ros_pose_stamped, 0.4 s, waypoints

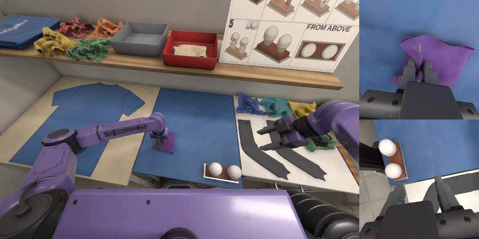R 309 -335 246, 8 41 -91, 98 -20 0, 60. L 407 109 14, 0 0 -100, -7 -100 0, 18. Base. Head 0 57. Camera 118 1 695, 54 0 -84, 0 -100 0
right_pose: {position: {x: 0.3090, y: -0.3354, z: 0.2457}, orientation: {x: -0.756, y: -0.619, z: -0.164, w: 0.134}}
right_gripper: {position: 0.0595}
left_pose: {position: {x: 0.4074, y: 0.1095, z: 0.0141}, orientation: {x: 0.999, y: -0.037, z: 0.001, w: 0.000}}
left_gripper: {position: 0.0180}
base: {forward: 0.0000, left: 0.0000, turn_left: 0.000}
head: {pan: 0.000, tilt: 1.001}

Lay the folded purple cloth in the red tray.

right_pose: {position: {x: 0.3103, y: -0.3359, z: 0.2452}, orientation: {x: -0.756, y: -0.619, z: -0.164, w: 0.135}}
left_pose: {position: {x: 0.4061, y: 0.1033, z: 0.0089}, orientation: {x: 0.999, y: -0.037, z: 0.000, w: 0.008}}
left_gripper: {position: 0.0033}
head: {pan: 0.002, tilt: 1.002}
